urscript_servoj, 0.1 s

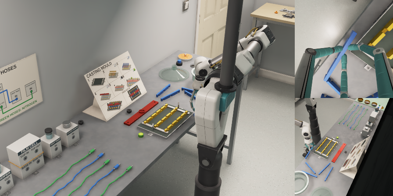R joints 41 107 -77 128 77 -55 25, 276 -541 52, 0 0 -100, 100 4 0, 15, tips 0 -9 200, 14 9 200, -14 9 200. Torso joints 500. Base. Camera -418 1357 1298, 41 -76 -51, -88 -48 0
servoj([0.7129, 1.8600, -1.3404, 2.2388, 1.3499, -0.9623, 0.4394])
rq_move(234)
set_thumb([0.000, -0.009, 0.200])
set_index([0.014, 0.009, 0.200])
set_middle([-0.014, 0.009, 0.200])
set_torso([0.500])
set_base([0.000, 0.000, 0.0000])

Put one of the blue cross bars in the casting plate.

servoj([0.7733, 1.8560, -1.2685, 2.3036, 1.3986, -1.0801, 0.2594])
rq_move(239)
set_thumb([0.000, 0.008, 0.194])
set_index([0.014, -0.004, 0.198])
set_middle([-0.012, -0.004, 0.198])
set_torso([0.502])
set_base([0.000, 0.000, 0.0001])
